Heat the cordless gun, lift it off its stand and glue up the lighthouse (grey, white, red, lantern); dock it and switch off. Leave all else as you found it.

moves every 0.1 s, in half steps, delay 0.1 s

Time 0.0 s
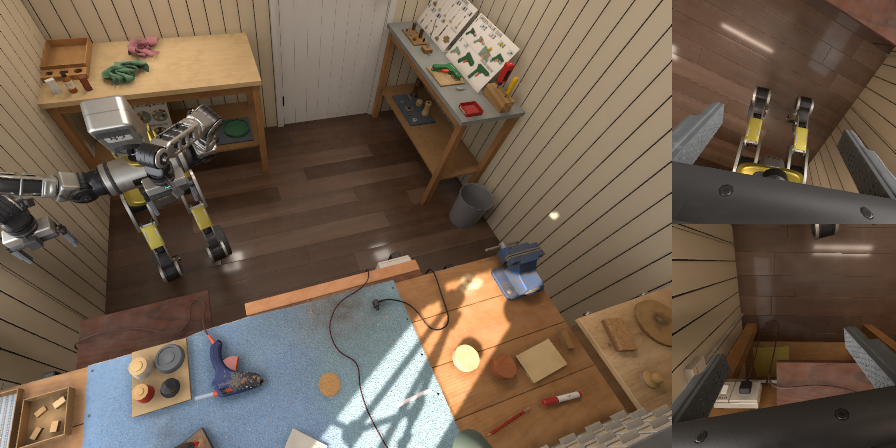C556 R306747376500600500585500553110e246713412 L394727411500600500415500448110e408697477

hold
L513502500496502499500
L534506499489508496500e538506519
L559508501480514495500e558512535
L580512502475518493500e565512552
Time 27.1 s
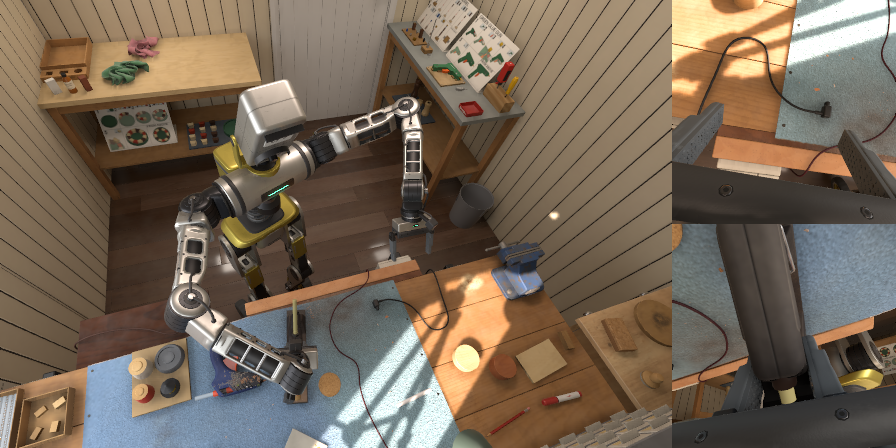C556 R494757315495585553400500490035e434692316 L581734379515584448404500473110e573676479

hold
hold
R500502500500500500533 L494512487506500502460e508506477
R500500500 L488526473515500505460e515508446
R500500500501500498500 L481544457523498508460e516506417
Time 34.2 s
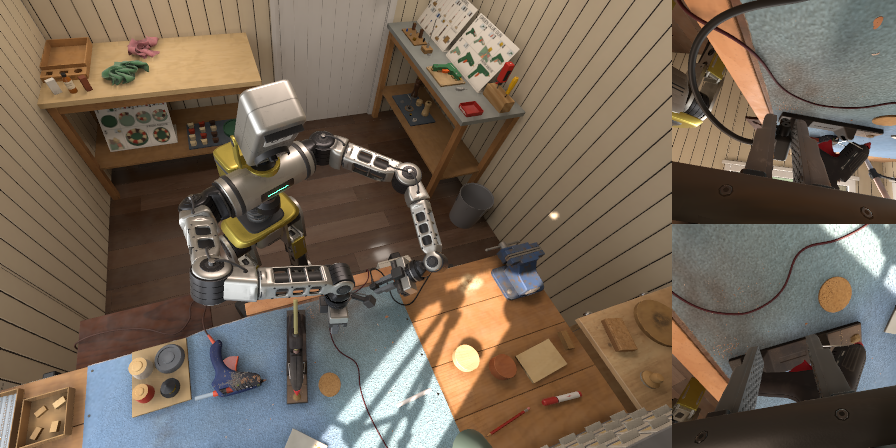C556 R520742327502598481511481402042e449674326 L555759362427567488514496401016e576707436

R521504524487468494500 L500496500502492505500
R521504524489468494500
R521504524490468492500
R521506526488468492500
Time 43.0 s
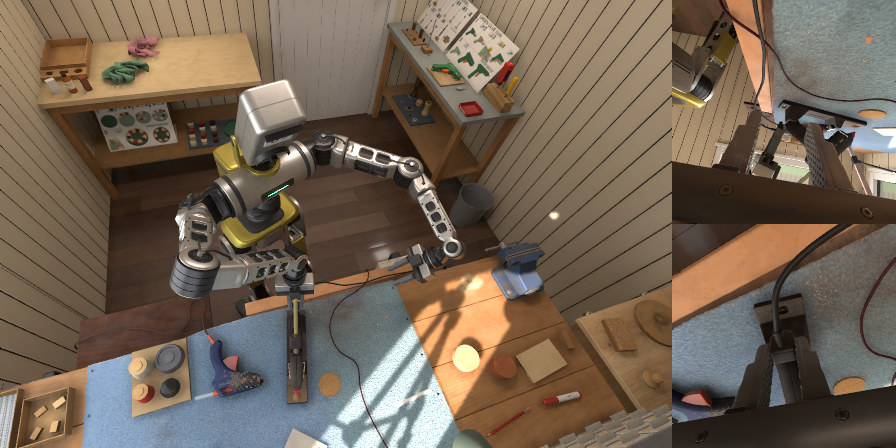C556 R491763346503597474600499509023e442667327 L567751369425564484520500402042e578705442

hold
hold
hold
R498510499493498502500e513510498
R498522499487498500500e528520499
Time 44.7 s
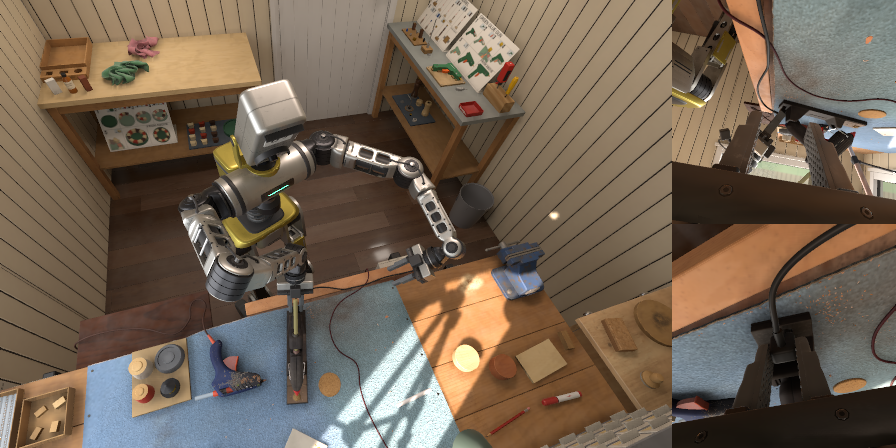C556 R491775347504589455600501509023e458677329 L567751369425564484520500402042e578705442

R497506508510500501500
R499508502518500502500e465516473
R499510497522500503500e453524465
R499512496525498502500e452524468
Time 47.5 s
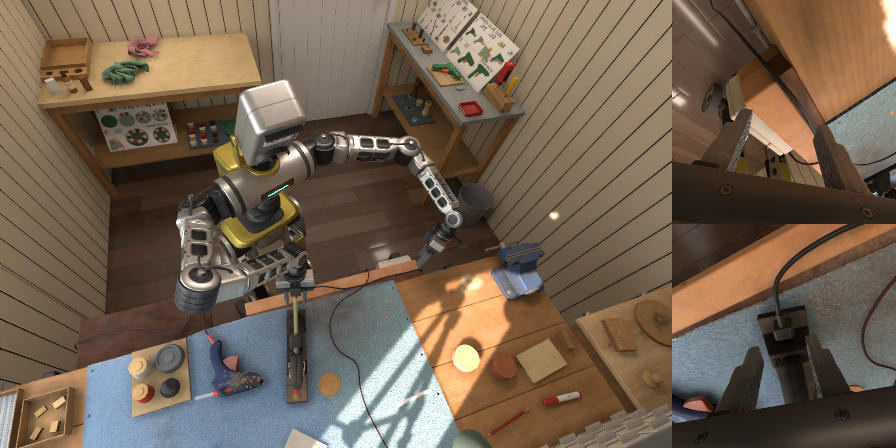C556 R491765350503597474599500510042e442678322 L602773398467591474458461418060e580707469

L544532538484518473500
L544534538484518473500
L540534537484520473500
L538534536484520473500
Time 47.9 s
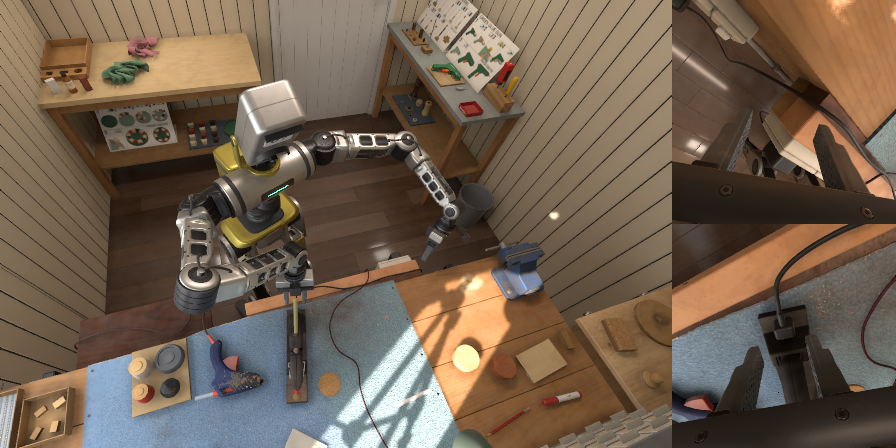C556 R491764350502597474599500510042e442677322 L614781408483592465436463433060e578710480

L534536535486520474500
L531538534486520474500
L526538530486520472500
L522538529486518472500
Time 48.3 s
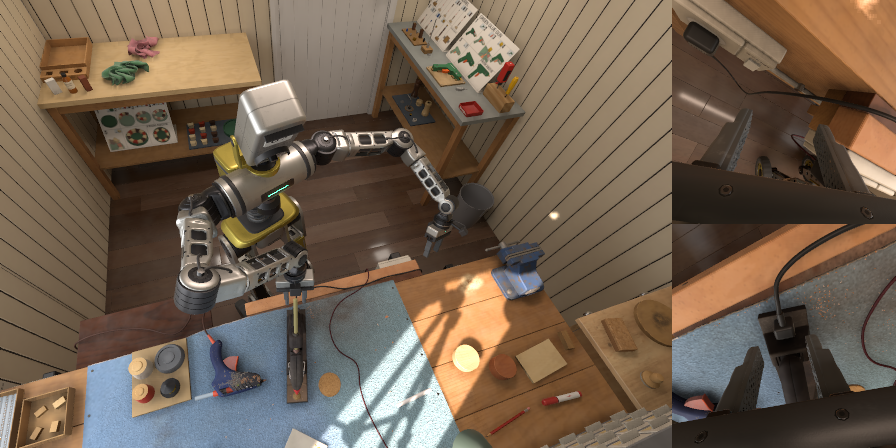C556 R491764350502597474599500510042e442677322 L620788414494590457421469446060e577712485

L521538526489518471500
L518538527490518469500
L515538529492518470500e492504516
L515538529495516471500
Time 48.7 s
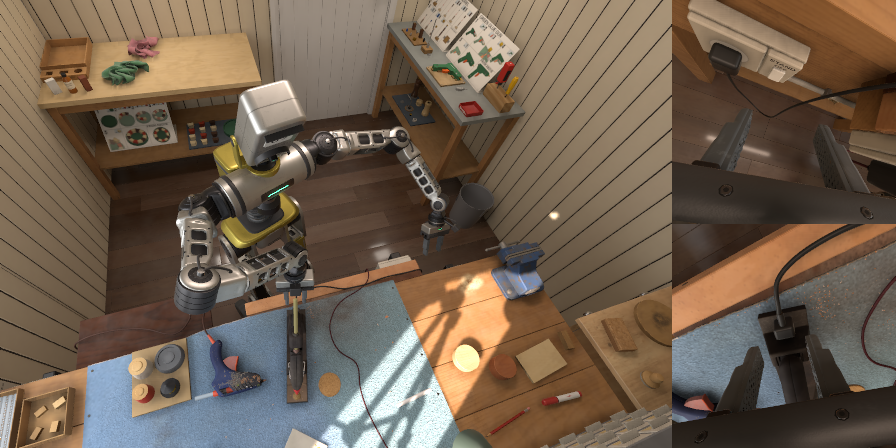C556 R491764350502597474599500510042e442677322 L624797420507586449409484461060e574714490

L513532524497512473500
L508524520498508480500
L504512512499504489500
hold
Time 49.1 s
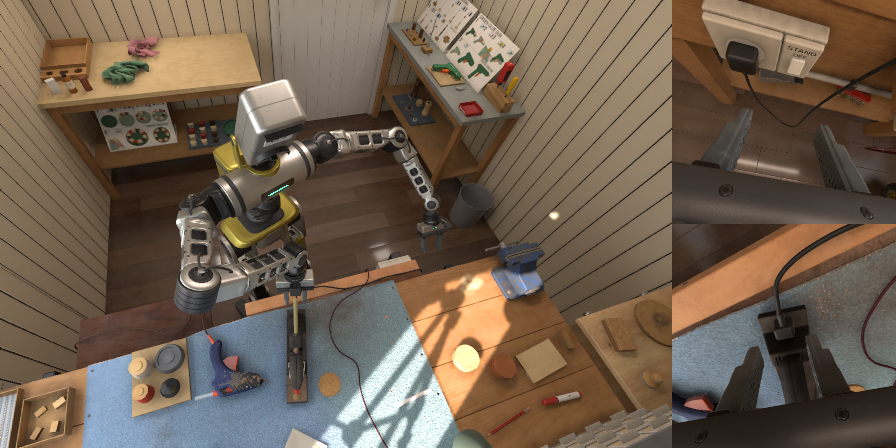C556 R491764350502597474599500510042e442677322 L627803425517582446405500469060e573716493

hold
hold
L501516485500502500460
L503532472499502502460
L506544464499500502460
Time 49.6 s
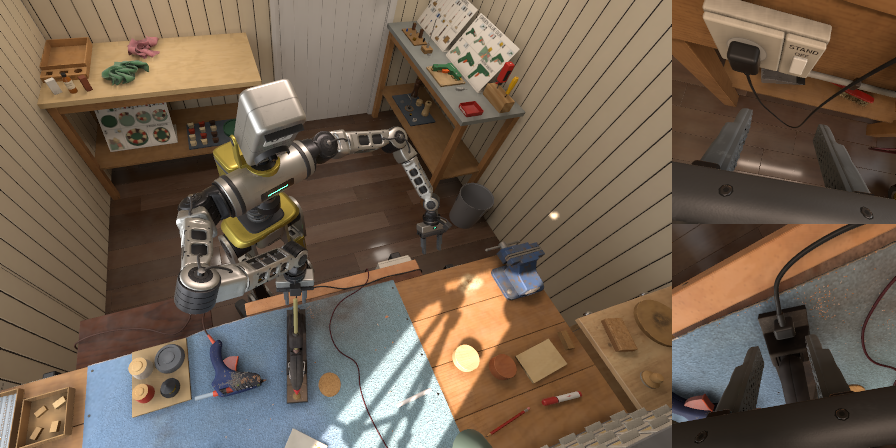C556 R491764350502597474599500510042e442677322 L627804424518582446405500469054e573717492

L507548460500500500477
L509544456
L511536457
L511524463
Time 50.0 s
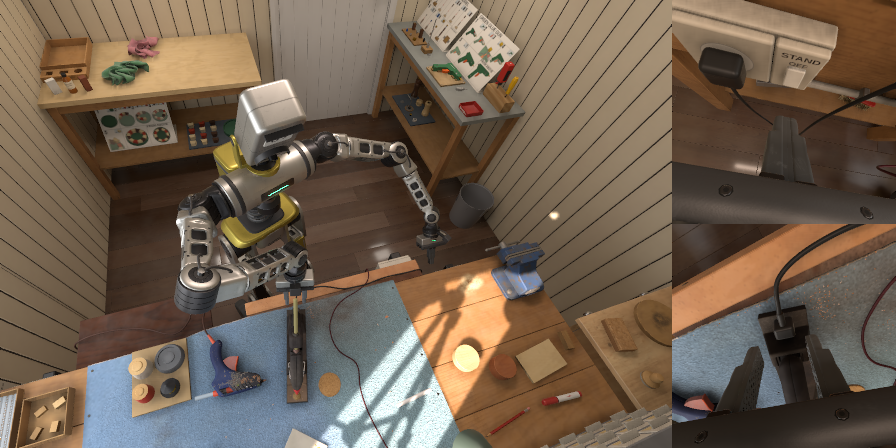C556 R491764350502597474599500510042e442677322 L628814415517582445405499470000e574726481

L510514470
L509506475
L507500481
L507498486
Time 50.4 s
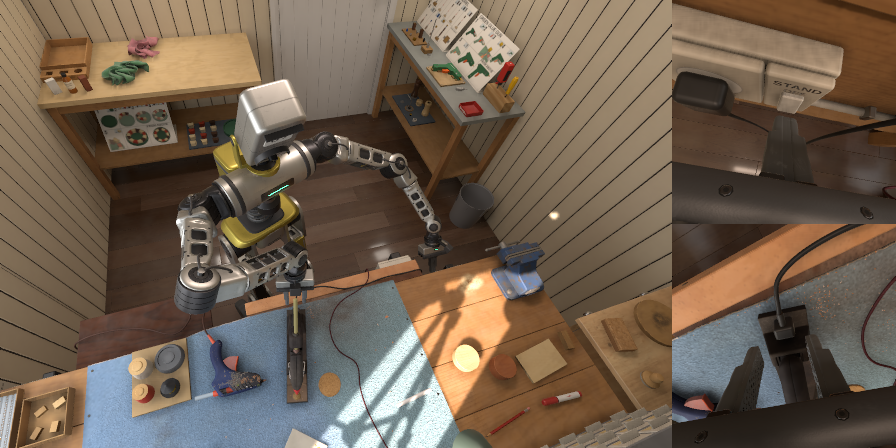C556 R491764350502597474599500510042e442677322 L630818408517582445405499470000e574731473

L505498485
hold
hold
R487506508508498503460 L496490511
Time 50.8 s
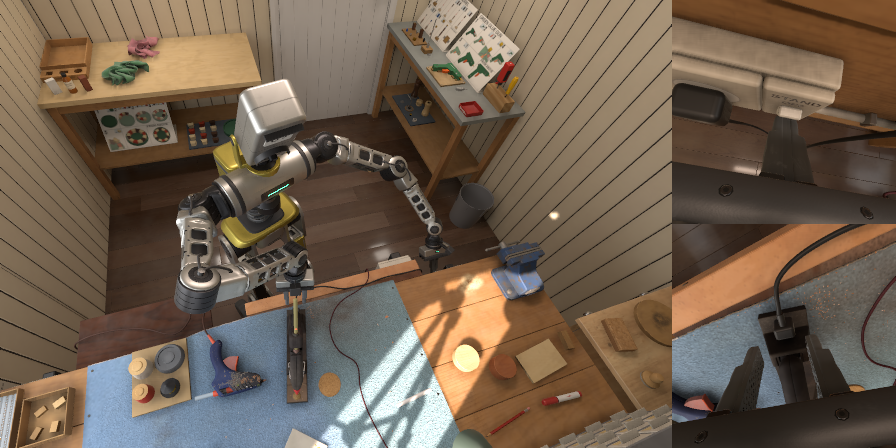C556 R491764350502597474599500510042e442677322 L631818407517582446405500470000e574731471

R473514518518496504460 L488482534
R457520527526494505464 L479472560e500458568
R445522532532492507500 L471460564499502502500
R440522532536494506500 L466436543497502503500
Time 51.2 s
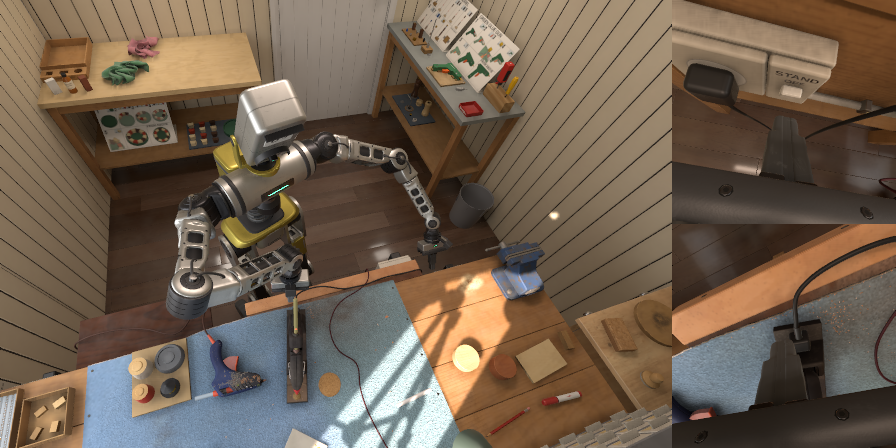C556 R485767354500599486599502513000e436680319 L629815413517582446405500470000e575726480

R440520528537496502500 L463414515496504505540
R438518519537502502500 L459404496497506508540
R444518510535508502500 L454406486499506508540
R453516501532514498500e394548506 L447412477500506506528
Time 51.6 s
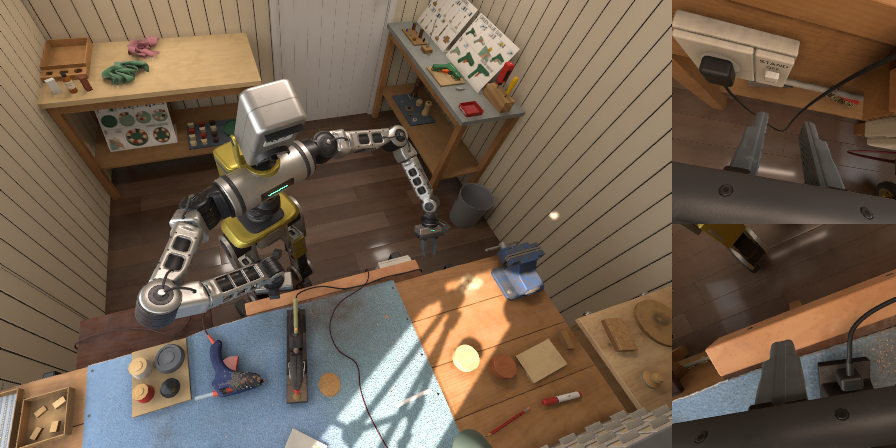C556 R472772360498599514599500516000e417688316 L621797419513581443404496472040e572713494

R461514491531520496500 L441418469501508504500
R472510482527524495500 L436426459501508504500
R485508476522528493500 L432434451501506504500
R495506473520530492500 L428446445502506505500
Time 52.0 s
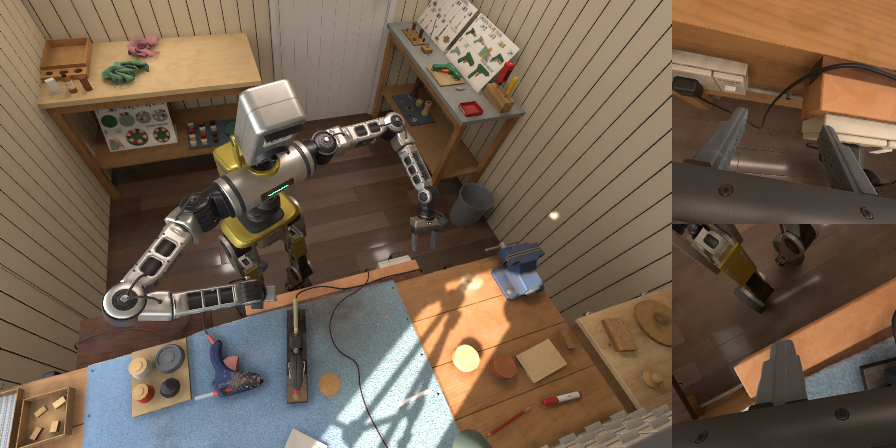C556 R463774358506593537600494501000e395697320 L608779412507582443403493477068e569707501

R499502472518532491500 L424456438502506505500
R506498470515532493500 L424464433501506504500
R510496470513532492500 L424468433499506502500e521500465
R516492467512532489500 L424476431501506503500e525500453
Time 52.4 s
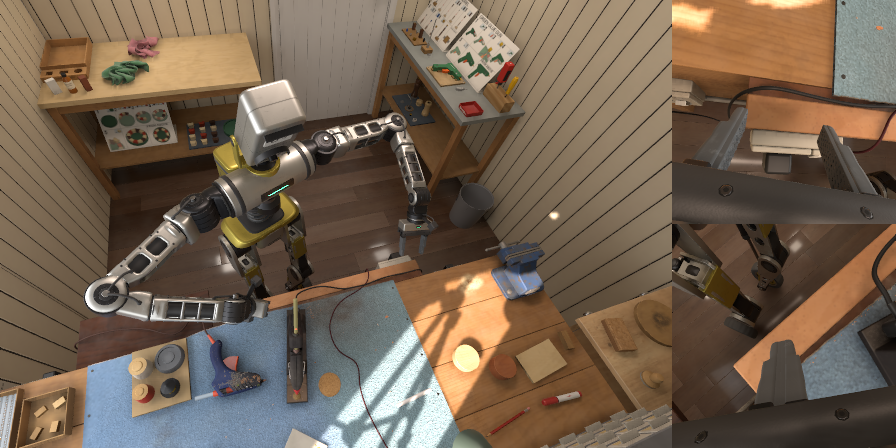C556 R463775352522586546596489475000e384701325 L591768399502583444402490481068e571707498

R518488466512532489500 L422478431500506500500e525502445
R520486467514534490500 L420482432
R523484465514534490500 L419484434498504499500
R525482464515532493500 L417486433496504499500
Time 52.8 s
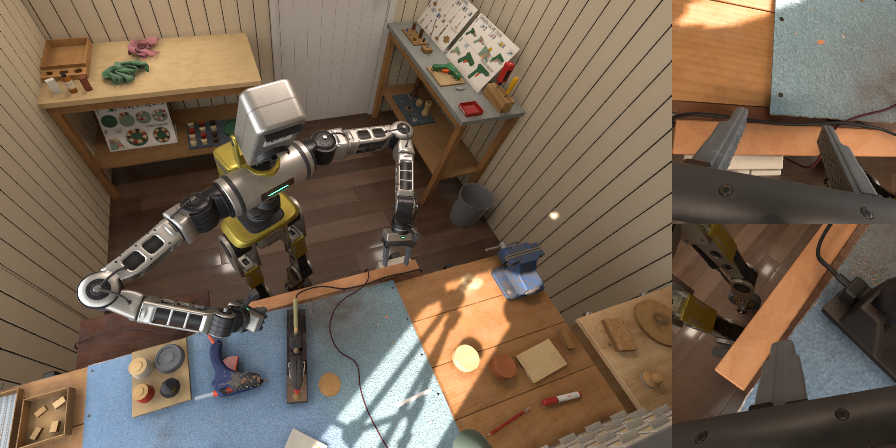C556 R466773345540579546586485451000e378702329 L573763385500583445402490485068e576707486

R528478463515532493500 L417486435497504497500
R528478457515534493500 L415488439497502497500e514506416
R525480452515534494500 L413488440495502496500e510502410
R525484447515532494500 L413490440495502496500
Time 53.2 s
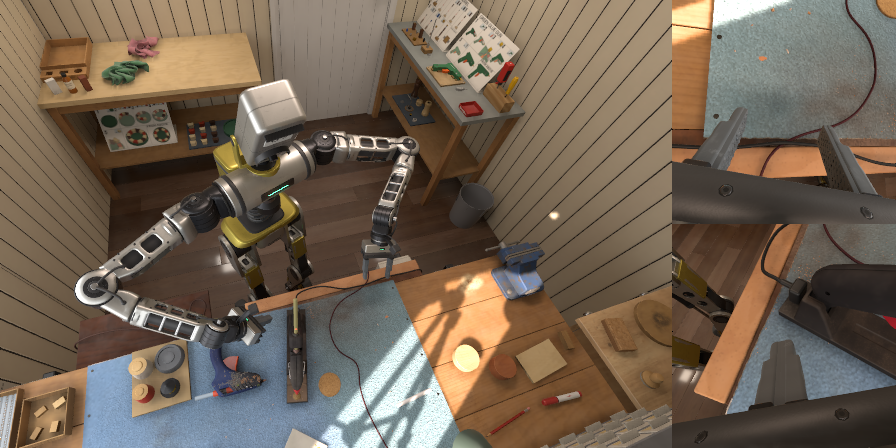C556 R472768336556571543569488429000e376703330 L554760370501582443401492488068e580709469

R525486441515534494500 L412490442494502498500
R522490436514534496500 L411490444494502498500
R519492433513532498500 L409492445494502498500
R514494441511526498500 L409494445494502498500
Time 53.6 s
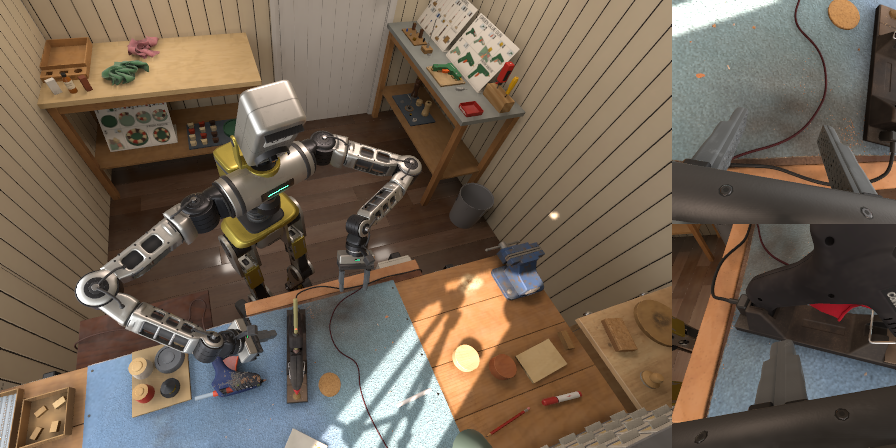C556 R477765323568565534548495413000e377703329 L534758358502579439401494489068e579712447

R509498456507520498500 L409492445494502498500e463506400
R503500478503512499500 L408492447494500498500e454504401
L410492450493500495500e446502405
R500500500 L409492451494502494500
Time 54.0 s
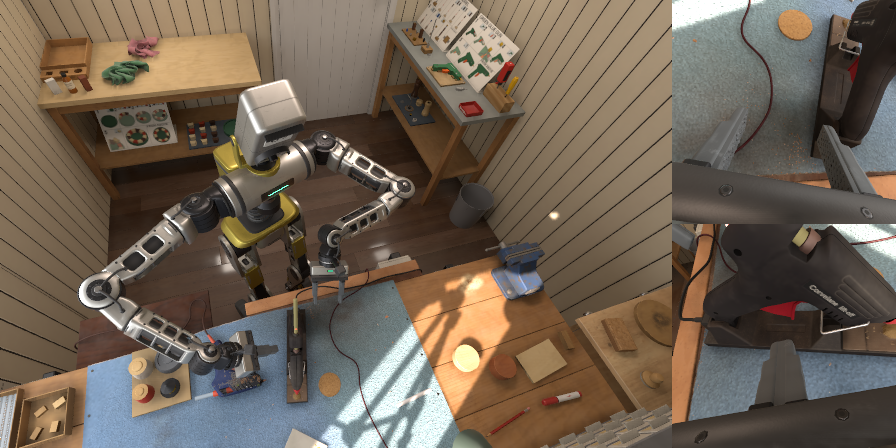C556 R479764313574562527534500406000e379703328 L514756346503577436401495490068e570714424

L412490455495502496500
L429494467495500496500
L450496479
L474496489498502499500
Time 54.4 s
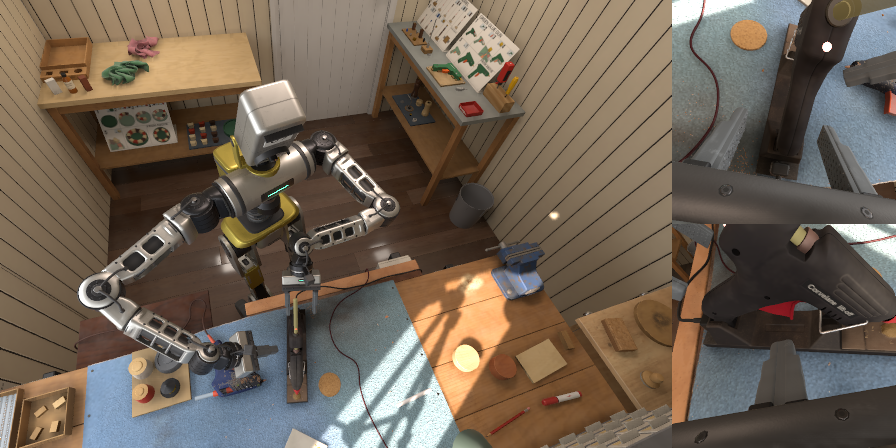C556 R479764313574562527534500406000e379704328 L495755337505574433400499491068e556715407

hold
hold
hold
hold
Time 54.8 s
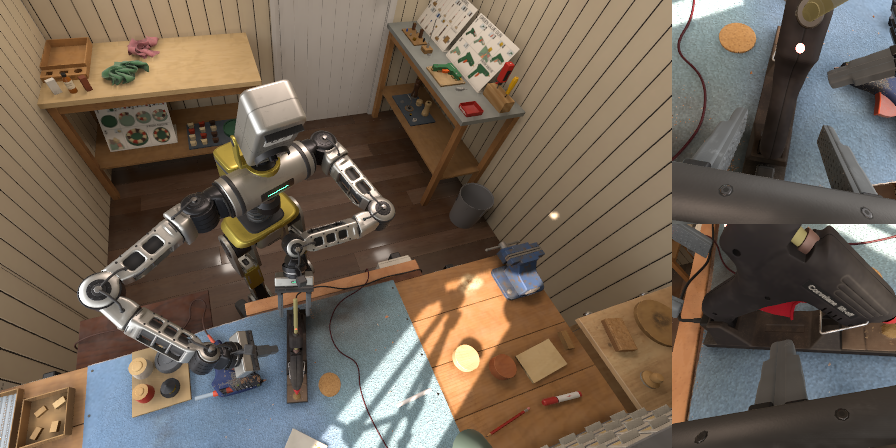C556 R479764313574562527534500406000e379703328 L492754335505573432400499492068e553715405

hold
hold
hold
hold
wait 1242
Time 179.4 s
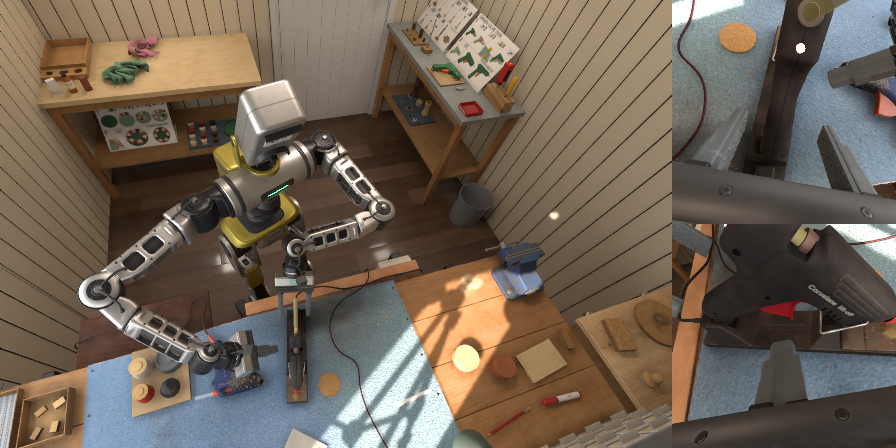C556 R479764313574562527534500406000e379704328 L492754335505573432400499492068e553715405

hold
hold
hold
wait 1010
R511512506 L502514488
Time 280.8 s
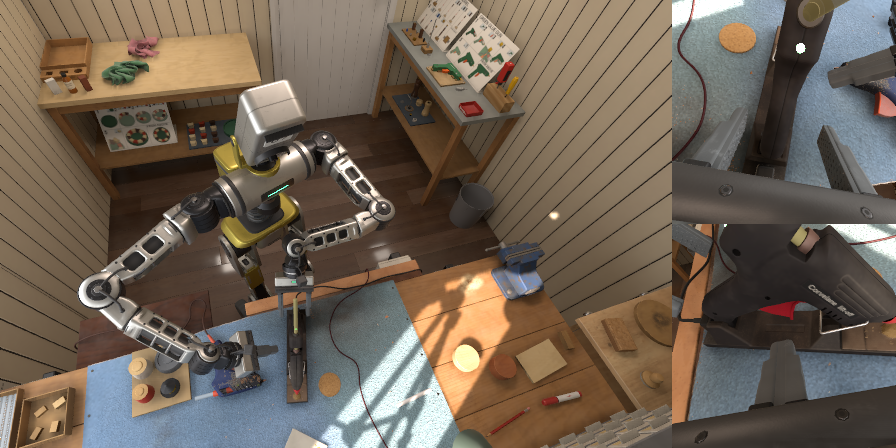C556 R479764313574562527534500406000e379704328 L492754335505573432400499492068e553715405

R525526513e526498481 L504528476
R536538517 L507538468
R542542519 L505540468499500497500
R534540518502500501500 L503534472
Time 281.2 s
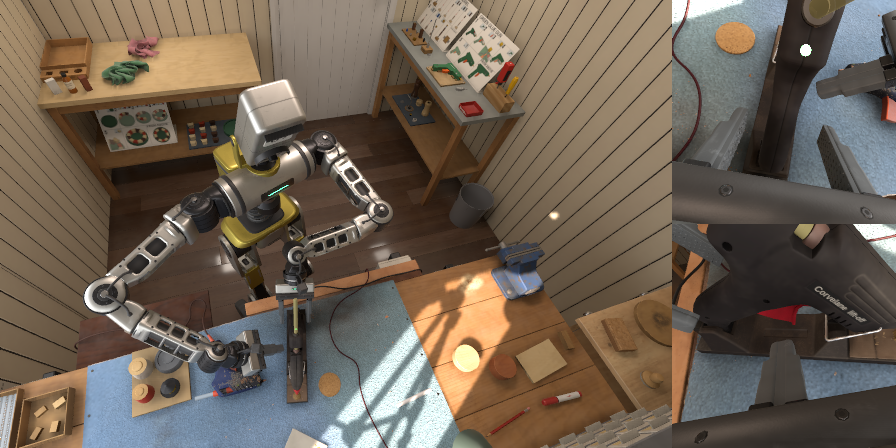C556 R484769315574562527534500406000e384704325 L493759331505573432400499492068e552718405

R523532512 L504528476
R513526506 L503516486e495502496
R506522502 L499506496
R502518501
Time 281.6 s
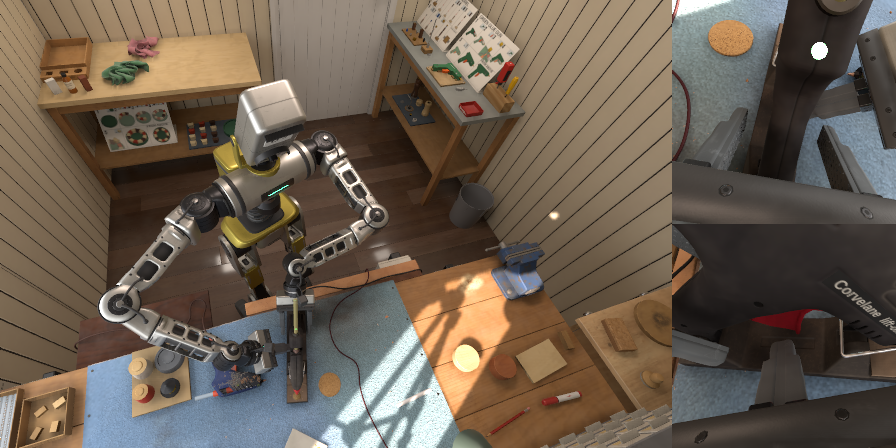C556 R490777318574562527534501406000e390706322 L493766326506573432400500492068e549720403

R500516500
hold
L501500498500500500460
L501500498500500500460
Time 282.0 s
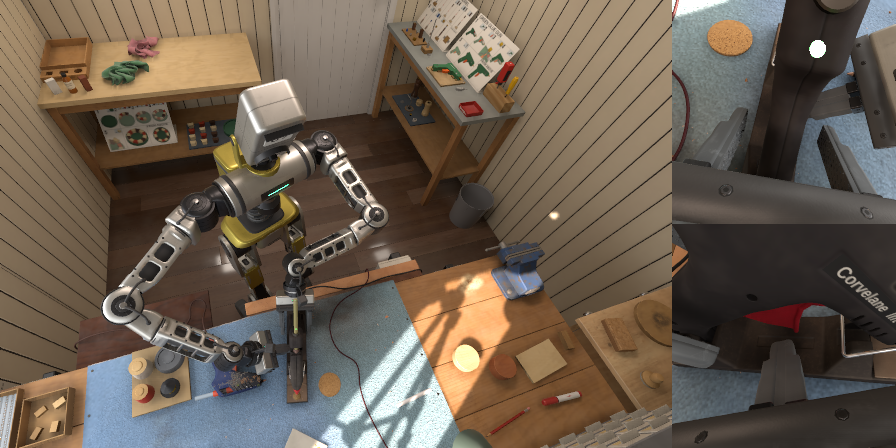C556 R491778318575561527534500406000e391708322 L493766326506573432400500492068e549720403

L501500498500500500460
L500500500502500501471
hold
L498500499500500500500
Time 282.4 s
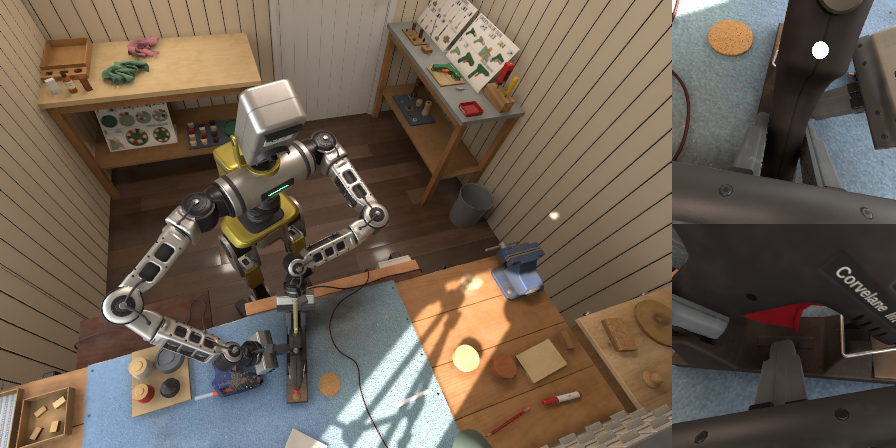C556 R491778318575561527534500406000e391708322 L493766326506573432400500492028e549720403

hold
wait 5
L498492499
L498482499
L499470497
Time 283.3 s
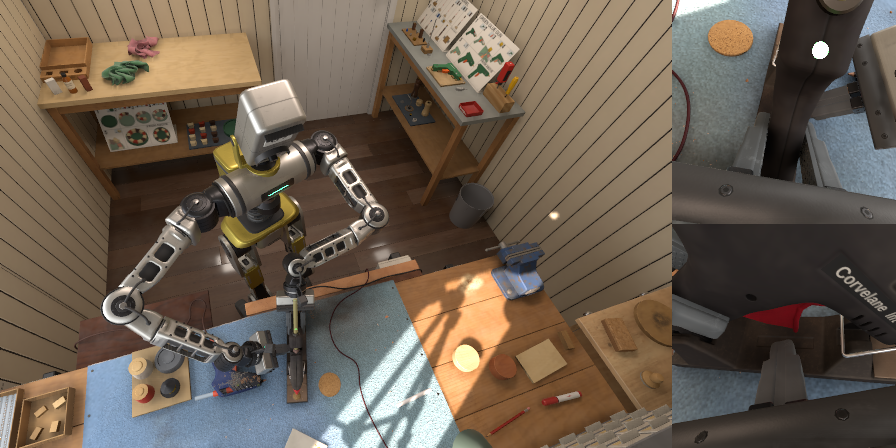C556 R491779318575561527534500406000e391708322 L493766326506573432400501492028e549720403

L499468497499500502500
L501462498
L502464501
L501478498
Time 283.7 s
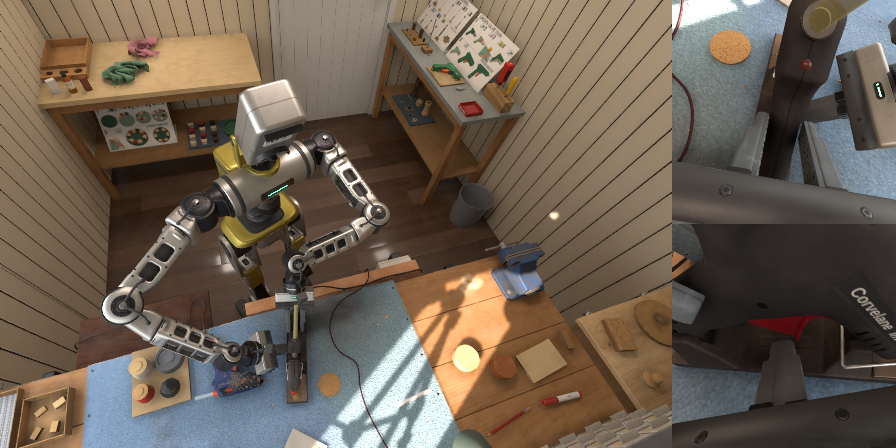C556 R491778318575561527534500406000e391708322 L493758326505573432400499492030e550717403

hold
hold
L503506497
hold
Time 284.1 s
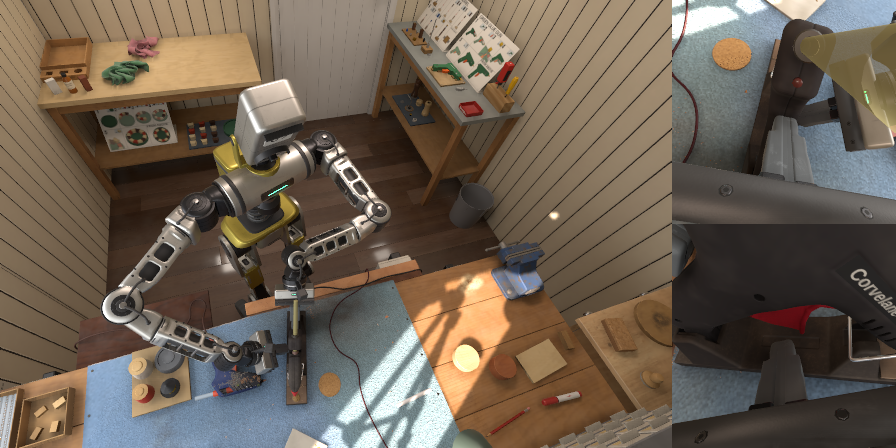C556 R491778318575561527534500406000e391708322 L492755326505573432400499492000e550715403

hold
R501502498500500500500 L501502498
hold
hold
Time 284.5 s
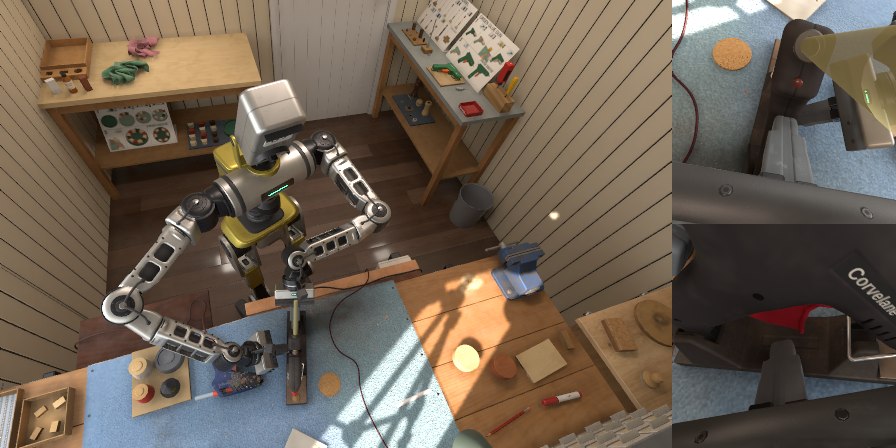C556 R491778318575560527534500406000e391708322 L492755326505573432400499492000e550715403

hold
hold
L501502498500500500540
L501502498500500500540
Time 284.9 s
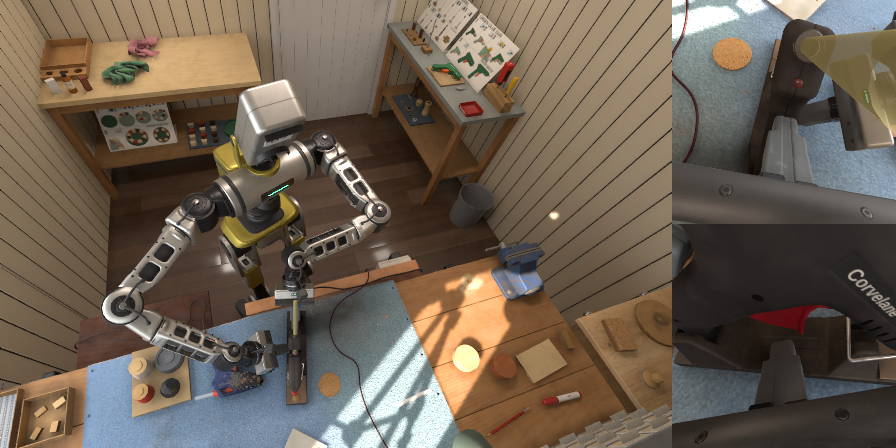C556 R491778318575560527534500406000e391708322 L492755326505573432400499492000e550715403

L501502498500500500540
L500500500500500500529
hold
hold
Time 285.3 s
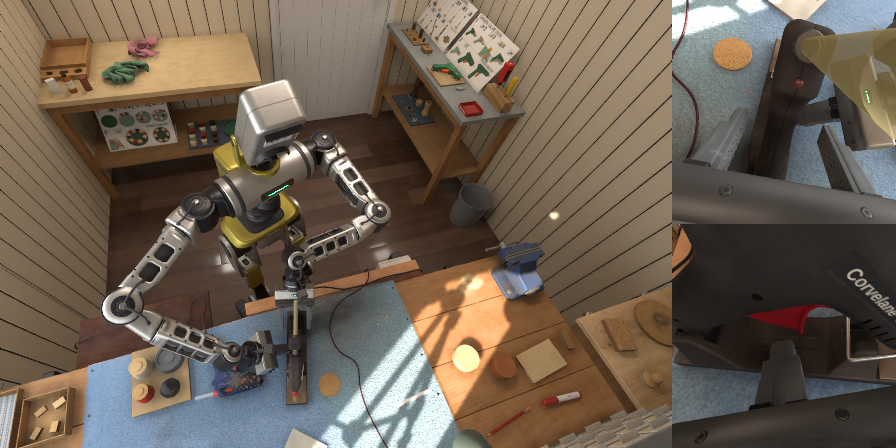C556 R491778318575560527534500406000e391708322 L493755326505573432400499492068e550715403

hold
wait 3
L501514498
L501526496502500501500
L501534496504502501500
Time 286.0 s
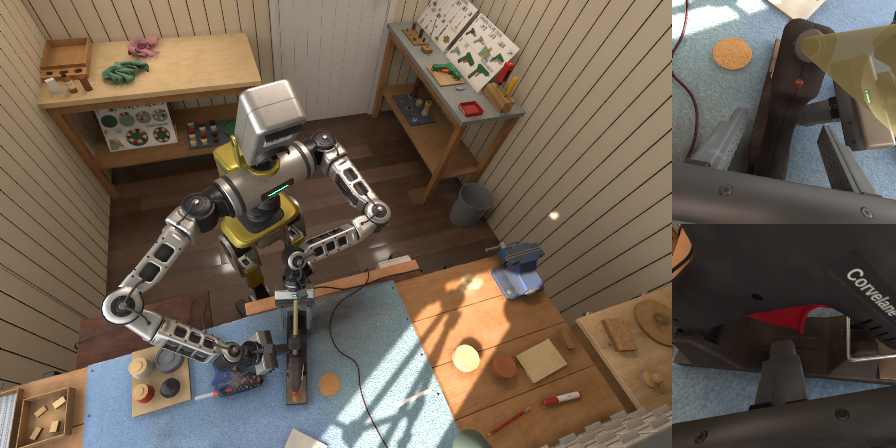C556 R491778318575560527534500406000e391708322 L493756326505573432400500492068e550716403

L503538497504502499500
L503536497504500499500
L501528496
L501516498502500501500
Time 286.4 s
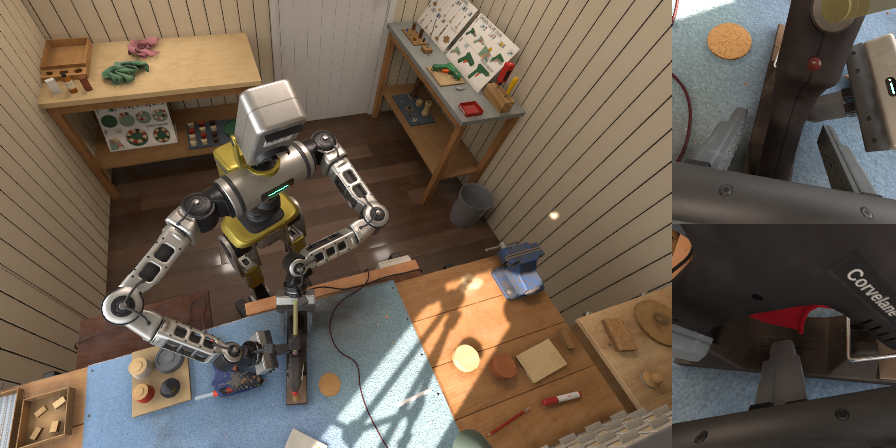C556 R491778318575560527534500406000e391708322 L493764325505575434400500492068e549719403

hold
hold
L500500500500500500460
L500500500500500500460
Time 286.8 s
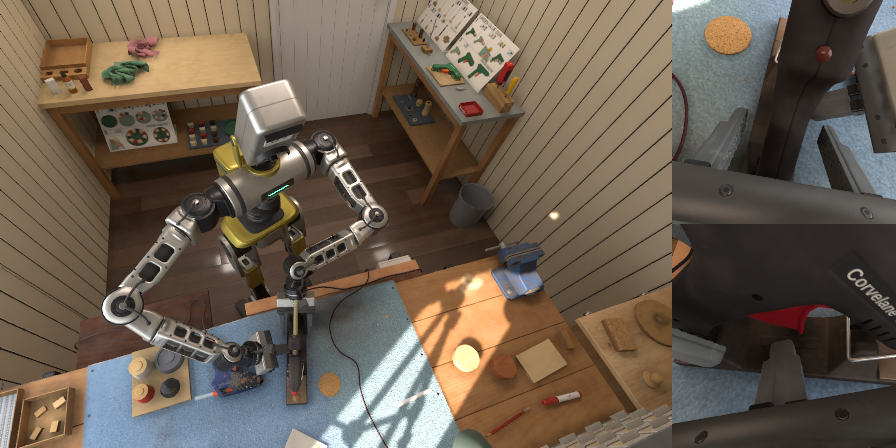C556 R491778318575560527534500406000e391708322 L493766325505576435400499492068e549720403

L500500500500500500460
L500500500500500500465
hold
hold
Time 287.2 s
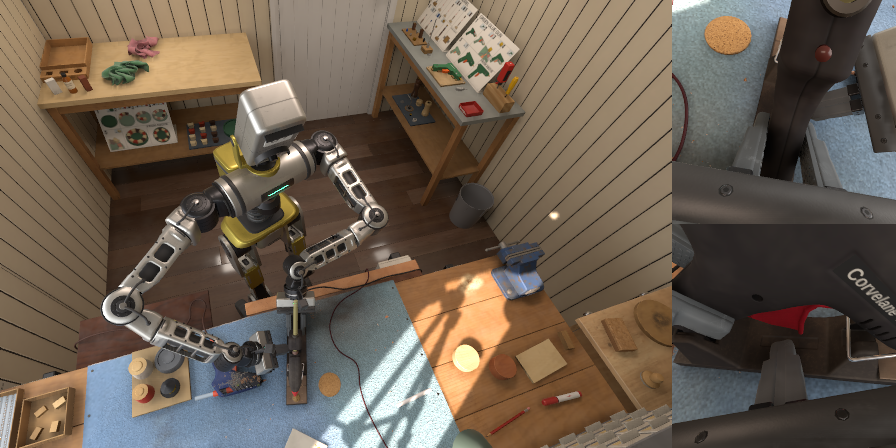C556 R491778318575560527534500406000e391708322 L493766325505576435400500493028e549720403

hold
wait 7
L501492498500498500500
L503482499
L500472500
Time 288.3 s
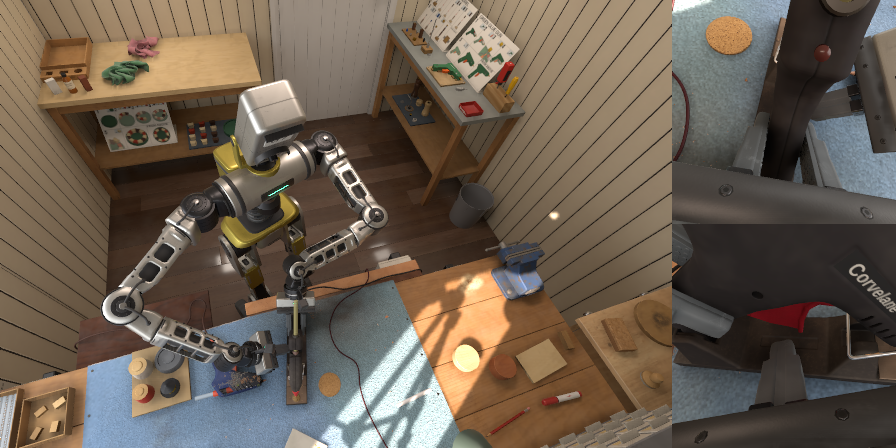C556 R491778318575560527534500406000e391708322 L493765325505576435400500492028e549720403

L501466503496500499500e505476498
L501460504492500499500
L501462504492500499500
L499478502
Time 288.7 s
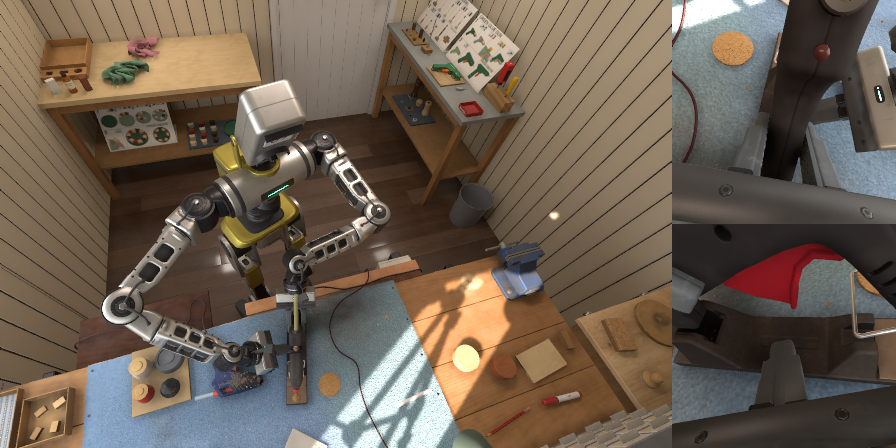C556 R491778318575560527534500406000e391708322 L493757325505574433400500492028e550716403

L500492500
hold
hold
R500490500
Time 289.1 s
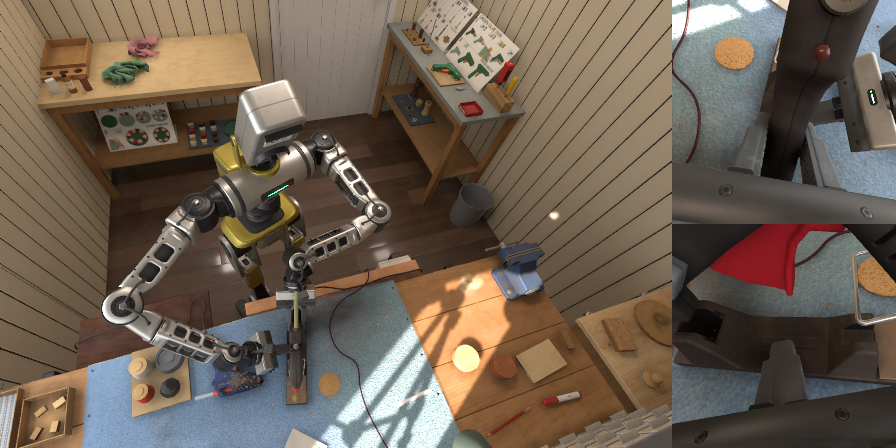C556 R491778318575560527534500406000e391708322 L493756326506574433400500492028e550715403

R498476499 L498498499
R483464494 L497498501496500501500
R466456488
R452448481
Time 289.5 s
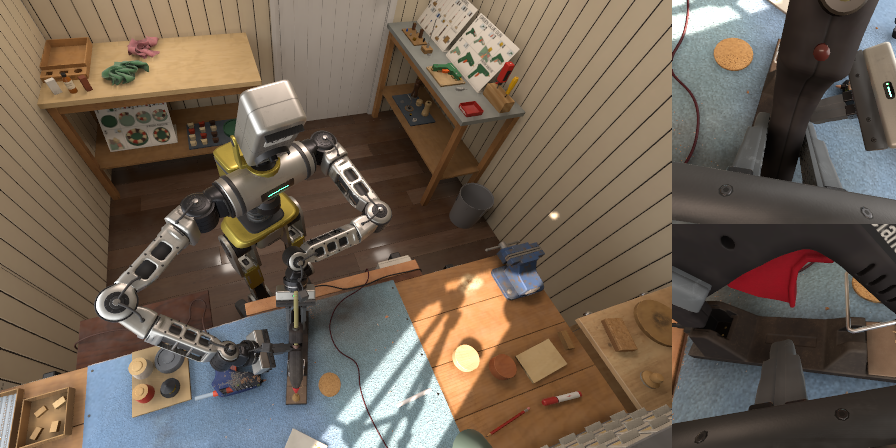C556 R488773317575561527534500406000e388706323 L493756326505573432400500492028e550715403

R446444484501500498500 L499494502498500499500
R464444513506506489500 L497480508
R484448539508510482500 L497464514
R488462540506510483500 L499460516
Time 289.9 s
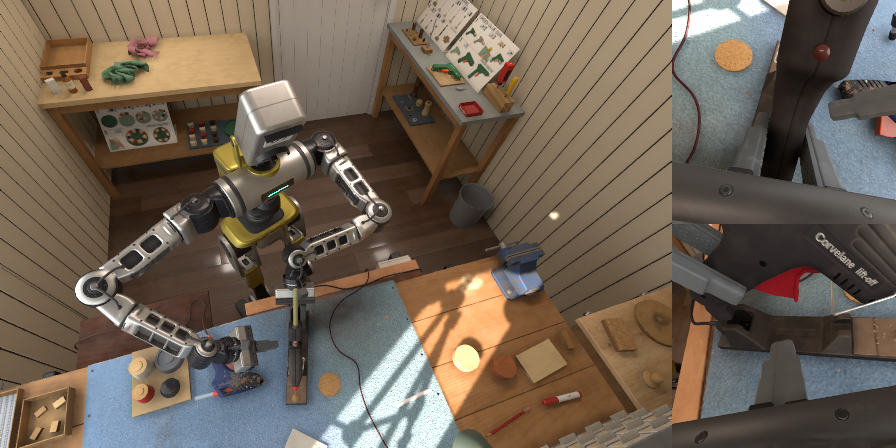C556 R479760317579556526531500405000e376704330 L493753327505573431400500492028e551715403

R484476528502508488500 L499464515
R488486515503506492500 L502478507
hold
R502500501500500500500
